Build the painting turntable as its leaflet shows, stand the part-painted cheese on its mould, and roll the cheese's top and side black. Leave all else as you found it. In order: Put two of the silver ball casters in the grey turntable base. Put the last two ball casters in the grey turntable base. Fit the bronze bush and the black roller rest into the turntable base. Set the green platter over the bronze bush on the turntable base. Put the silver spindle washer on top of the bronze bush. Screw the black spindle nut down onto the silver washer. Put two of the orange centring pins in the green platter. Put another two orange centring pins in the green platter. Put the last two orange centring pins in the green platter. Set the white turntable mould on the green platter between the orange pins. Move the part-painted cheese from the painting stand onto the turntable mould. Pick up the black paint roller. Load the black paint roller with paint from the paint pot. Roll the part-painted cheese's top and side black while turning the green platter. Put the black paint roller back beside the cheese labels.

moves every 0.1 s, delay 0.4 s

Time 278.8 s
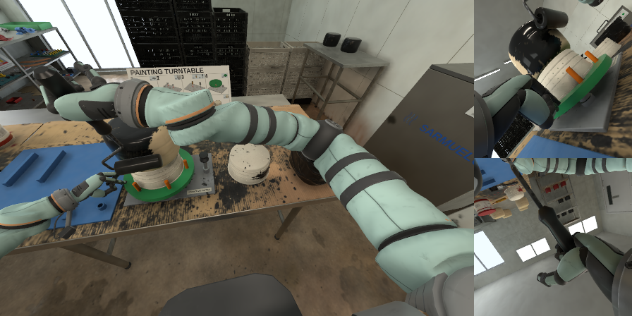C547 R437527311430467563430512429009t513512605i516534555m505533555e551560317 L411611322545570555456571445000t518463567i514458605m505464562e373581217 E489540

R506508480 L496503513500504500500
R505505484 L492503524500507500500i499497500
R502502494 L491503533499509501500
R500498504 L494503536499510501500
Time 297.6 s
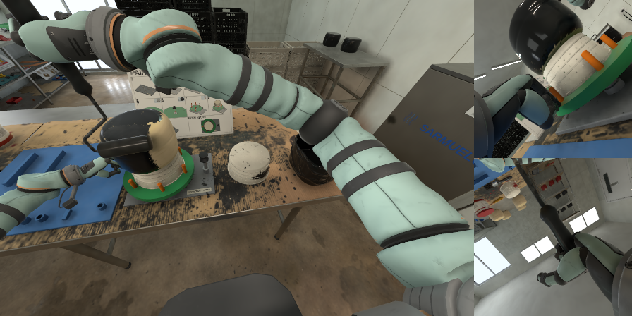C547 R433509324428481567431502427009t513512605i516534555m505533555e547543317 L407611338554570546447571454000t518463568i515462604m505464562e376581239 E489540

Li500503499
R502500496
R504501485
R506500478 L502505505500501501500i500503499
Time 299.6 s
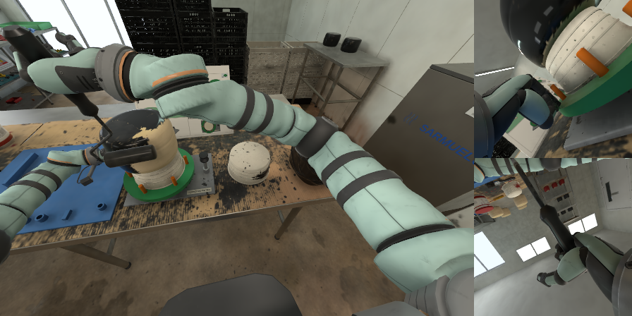C547 R436520312430467563430511429009t513512605i516535555m505533555e547564316 L412611353561571536439571464000t518463567i515460604m505464562e389579264 E489540

R505517485e501526488
R506511480502500501500e499523489
R507509475e498521489 Li500501499
R518503481500501501500
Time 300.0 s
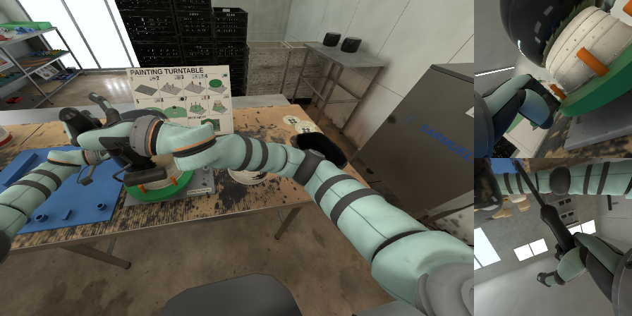C547 R437537309431460560430515430009t513512605i516535555m505533555e549578312 L412611353561571536439571464000t518463567i515460604m505464562e389579264 E489540

R545487500498504501500
R567474519496507502500
R574469531495510502500 Li499501499
R571470542494514503500 Li499500499
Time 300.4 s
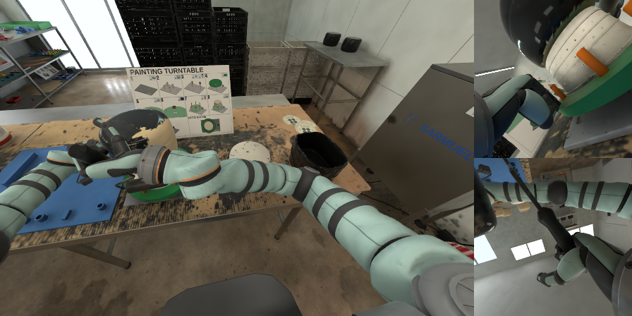C547 R439543300432456558430518431009t513512605i516534555m505533555e549588306 L412611353561571536439571464000t518463567i515460604m505464562e389579264 E489540

R566473557492519504500e552488493 Li499500499
R563475569490522505500 Li499499499
R564477573490524505500 Li499499499
R569481570489525506500 Li499498500
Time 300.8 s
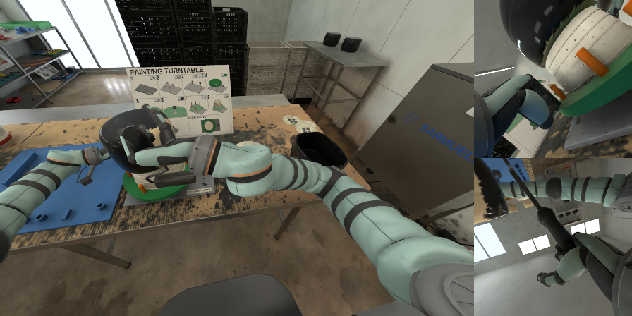C547 R464535306439459567423513437009t513512605i516534555m505533554e569585308 L412611353561571536439571464000t518463567i515460604m505464562e389579264 E489540

R578487559489526506500e535495483 Li499498500
R587495545488527506500e538499476 Li499498500
R594503531488527506500e541501467 Li499498500
R598509522489526506500e541502459
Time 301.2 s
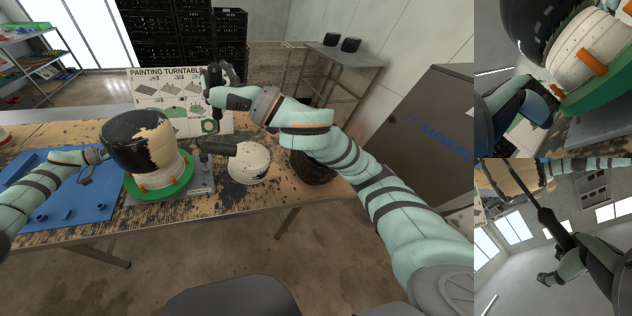C547 R497524338468467589406500467009t513512605i516534555m505533555e594577303 L412611353561571536439571464000t518463568i514460605m505464562e389579264 E489540

R599511518489526506500e537501457 Li499498500
R598512515488527506500e531500460 Li499498500
R595513513488526506500e523500465 Li499498500
R583515510490523505500e515504472 Li499498500
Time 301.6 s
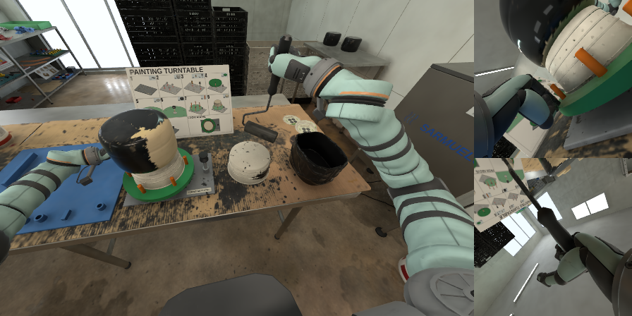C547 R536525356506483598401490505009t513512605i516534555m505533554e613577288 L412611353561571536439571464000t518463567i514458605m505464562e389579264 E489540

R560520506493517503500 Li499498500
R536521503496510502500 Li499498500
R516512501498505502500 Li499498500
Li499498499
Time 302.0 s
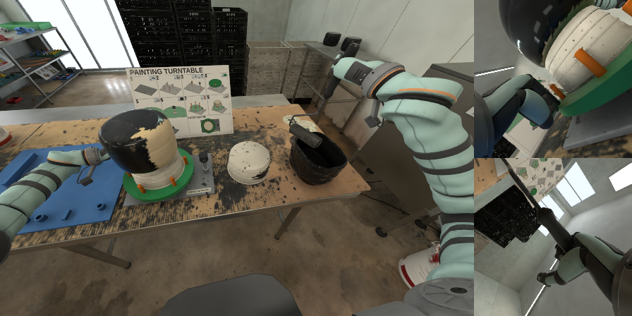C547 R574530361538499592408486537009t513512605i516534555m505533554e622576275 L412611353561571536439571464000t518463567i514458605m505464562e388579264 E489540

Li499498499
R500498500500501500500 Li499498499
Li499499499
R500499499 Li499499499
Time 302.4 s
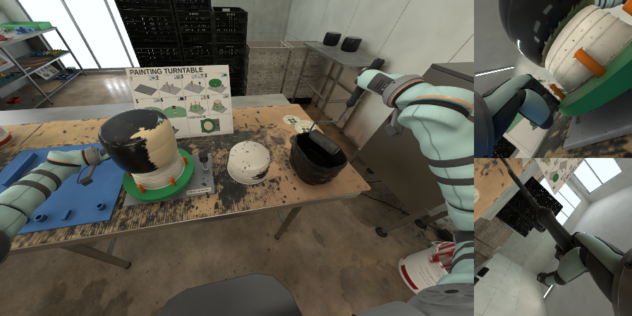C547 R592539363552506585416486552009t513512605i516534555m505533554e624580267 L412611353561571536439571464000t518463567i514457605m505464562e388579264 E489540

Li499499499
Li499499499
Li499499499
Li499499499
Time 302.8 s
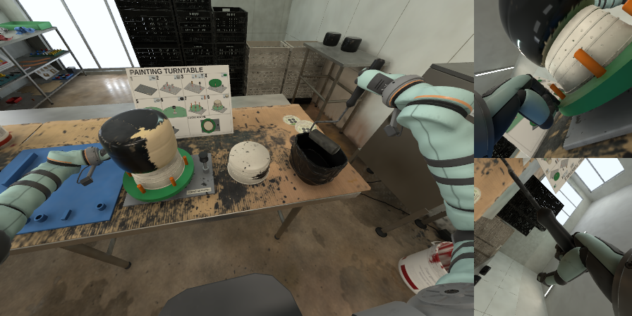C547 R592538363553506584417486553009t513512605i516534555m505533554e624580268 L412611353561571536439571464000t518463567i514457605m505464562e388579264 E489540

Li499499499
Li499499499
Li499499499
R500513500500499500500 L502502499i499499499
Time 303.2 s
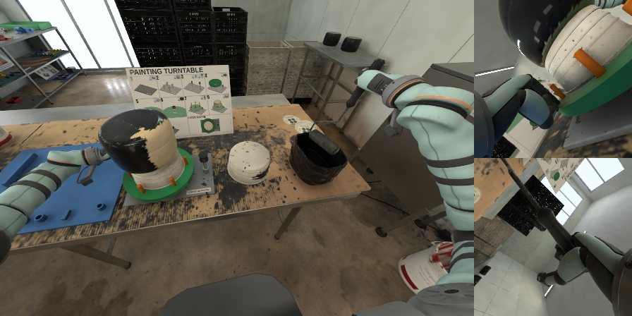C547 R592539362553506584417486553009t513512605i516534555m505533554e624580268 L412611353561571536439571464000t518463567i514457605m505464562e388579264 E489540

R500542501501499499500 L501500500i499499499
R500557500502499499500 L500497500i499499499
R500552500502499499500 L500495501i499499499
R499538499501499499500 L499492500i499498500
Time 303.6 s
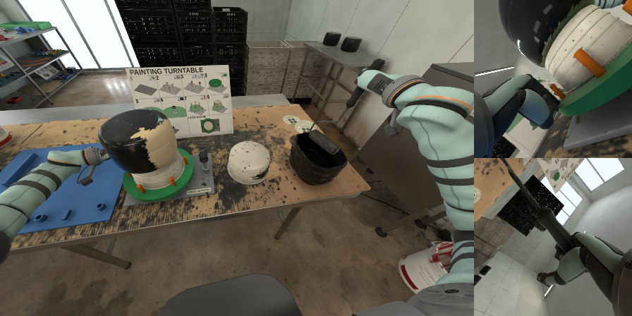C547 R592539362553506584417486553009t513512605i516534555m505533554e624580268 L412611353561571536439571464000t518463567i514457605m505464562e388579264 E489540

R499523499 L498490499i499498500
R500510498 L496490497i500499500
R500503498 L495492492500498500500i500501500
R500501499 L493494487500496500500
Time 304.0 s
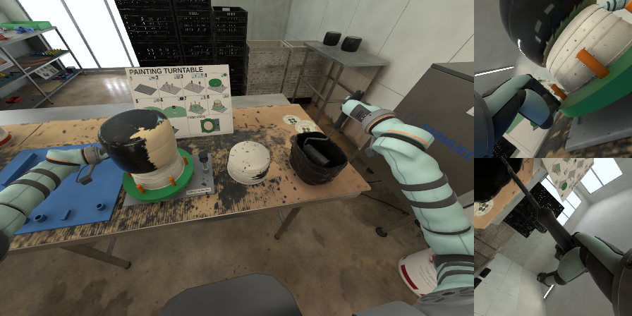C547 R592561363552503586415486552009t513512605i516534555m505533554e618597256 L412610354561571536439570464000t518463567i514459605m505464562e388578264 E489540

L492496483501495499500i500499500
L491498479501494499500
L490498476500493500500
L491498474500492500500i500500501
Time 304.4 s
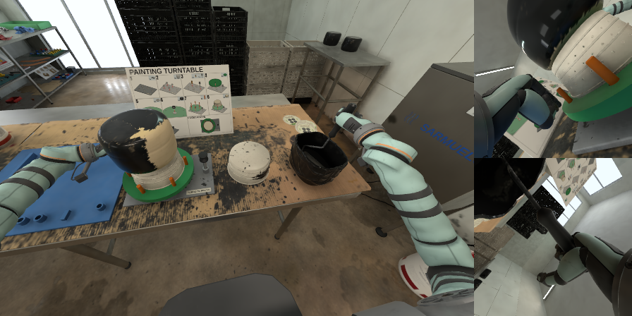C547 R592566363551503586415487551009t513512605i516534555m505533554e617599255 L410607352560571536439570463000t518463567i515461604m505464562e386577261 E489540

L496498472500492499500i500501500
R500499499 L500498472500493499500i500501500
L502499472500493500500i499500500
L504499472500493500500i500499500
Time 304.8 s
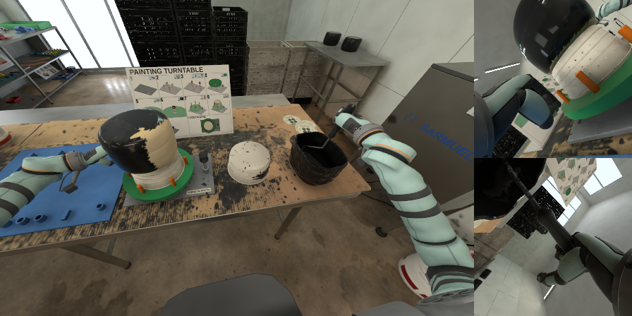C547 R592567363551503586415487551009t513512605i516534555m505533554e617599255 L406606344556571542443570457000t518463567i515460604m505464562e378578248 E489540

L507499473501493500500
R500496499 L510499474501493499500
R500491498e500498504 L512499474500493499500i500500501
R500488498e501496505 L514499475500493500500
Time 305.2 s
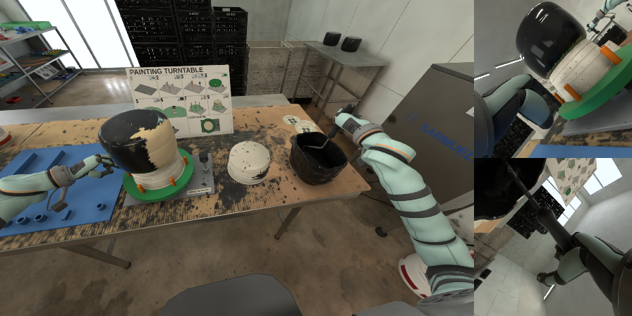C547 R592567363551503586415487551009t513512605i516534555m505533554e617599255 L405606333551571549449570450000t518463567i515461604m505464562e372577231 E489540

R501489499e502495505 L516498478500493500500
R501491499e502496504 L517498480500493500500
R500491499 L519499482500494500500
R500491499 L519499484500494499500
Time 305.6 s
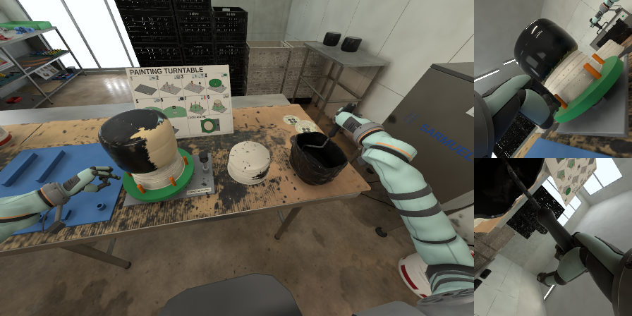C547 R592565363551503586415487551009t513512605i516534555m505533554e618598256 L409606320544571555456571444000t518463567i515459605m505464562e370575213 E489540

R500492499 L517499487500494499500
R500493499 L513501491501496500500
R500492499 L509504497
R500492499 L506507501500500500500
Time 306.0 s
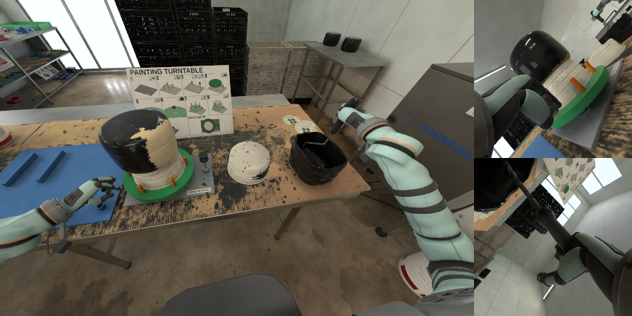C547 R592562363551503586415487551009t513512605i516534555m505533554e618597258 L416606313538571559461570440000t518463567i515461604m505464562e371575206 E489540

R500492499 L503508502
R501492499 L501507502
R501492499 L501505501
R500492499 L501504500
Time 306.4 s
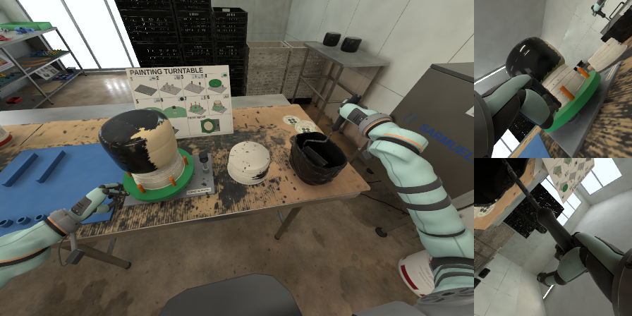C547 R592558363551503586415487551009t513512605i516534555m505533554e619595259 L422608310535571562465571438000t518463567i515461604m505464562e373579203 E489540

R500492499 L500504499i500498501
R500492499 L500504500
R500492500
R500492500 L498503503i500501500
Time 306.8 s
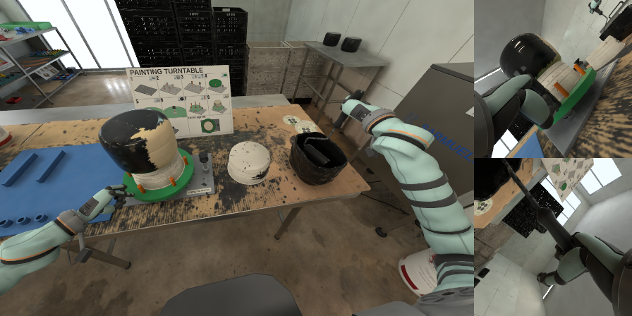C547 R592556363551503586415487551009t513512605i516534555m505533554e620593260 L423611311535571562465571438000t518463567i515461604m505464562e374581204 E489540

R500492500 L493503506499502500500i500502499
R499492500 L487503509500504500500
R499492501 L483503513500506500500
R499492501 L481504516499507500500i499500500
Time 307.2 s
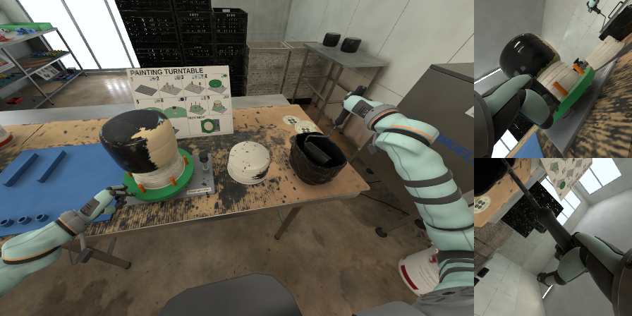C547 R592553364551503586415487551009t513512605i516534555m505533554e621591262 L422611311535570562465571439000t518463567i515458605m505464562e374582205 E489540

R499492501 L481504518499507501500e498501520
R498492500 L484504518500506501500e500504519
R499492500 L488504516500505500500
R500493500 L492503512500503500500i500501499
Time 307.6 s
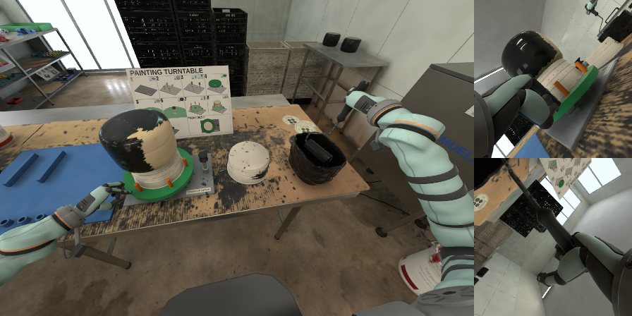C547 R592550364551503586415486551009t513512605i516534555m505533554e621589263 L418611315539570560462571441000t518463567i515460604m505464562e372581208 E489540

L496503507
hold
Li499500500
hold
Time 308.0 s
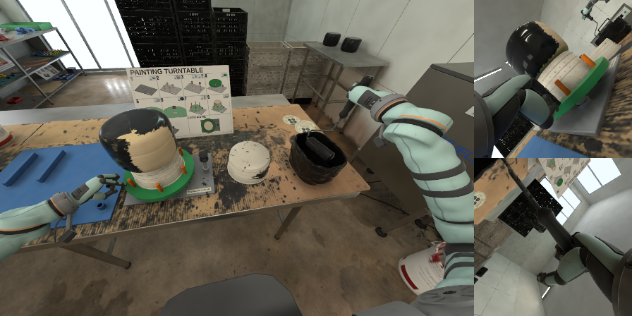C547 R592547363551503586415487551009t513512605i516534555m505533554e623587264 L412611321545570555456571445000t518463567i514459605m505464562e372580216 E489540

L500504500499500500500
hold
Li500502499
L501503501
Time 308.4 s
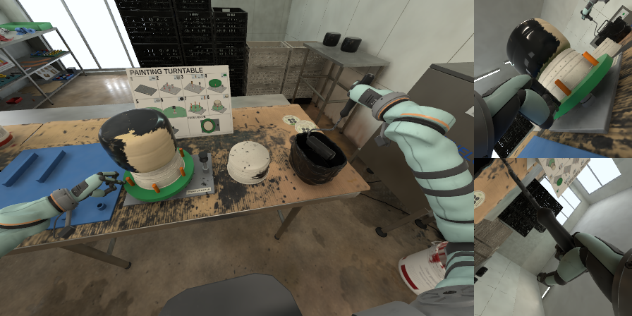C547 R592546363551503586415487551009t513512605i516534555m505533554e623587264 L410611322545570555456571445000t518463567i514460605m505464562e372580217 E489540

hold
R498486500
R496467500
R477458500501494500500
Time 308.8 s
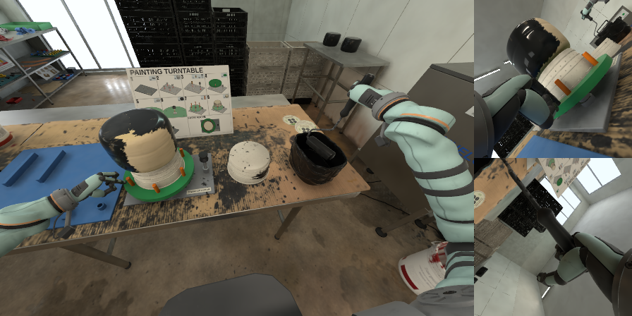C547 R592546363551503586415487551009t513512605i516534555m505533554e623587264 L410611322545571555456571445000t518463567i514459605m505464562e372580217 E489540

R448458500502486499500e498469530
R426463500504480498500e489473538 L500505500
R415469499504477498500e482477542
R411473497504475498500e473481545
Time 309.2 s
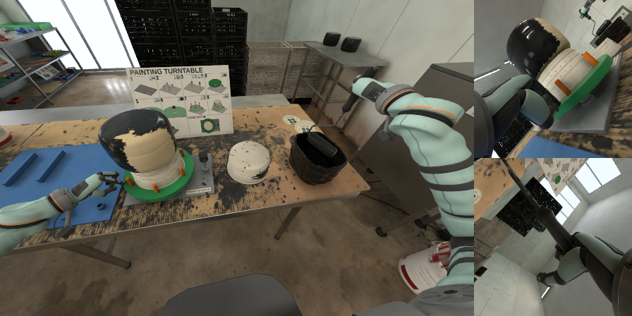C547 R590538363550503586415486550009t513512605i516534555m505533554e624578270 L410611322545571555456571445000t518463567i515460604m505464562e372580217 E489540

R409473496505475498500e466484546 Li500500499
R409474494505475498500e458484546
R409474492505475498500e453484543
R411478481505474498500e454485535
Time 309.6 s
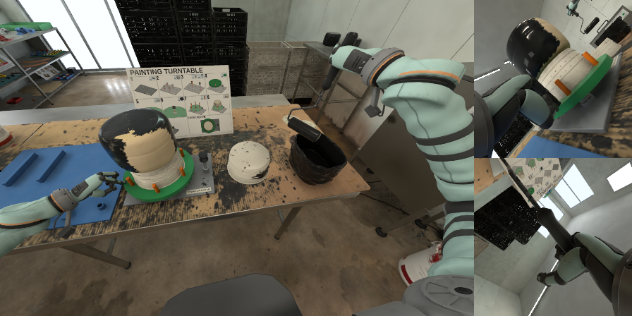C547 R562524364528498596405487527009t513512605i516534555m505533554e620570283 L410611322545571555456571445000t518463567i514460605m505464562e372580217 E489540

R414484466505473498500e457488527
R419491452505473498500e458491522 L501504500
R424495444505473498500e457493518 Li500500499
R426497442505474498500e453493516 Li500499499
